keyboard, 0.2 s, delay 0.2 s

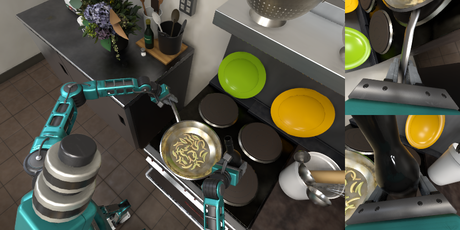R 302 806 244, 62 53 58, 78 -47 -41, 72. L 48 869 589, 67 74 9, -73 67 -16, 24. Camera 930, 5 86 50, 100 -5 0

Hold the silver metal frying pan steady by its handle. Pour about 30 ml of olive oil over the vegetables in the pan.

R> a8 f1 w2 k5 q1 l6 x10 L> x24
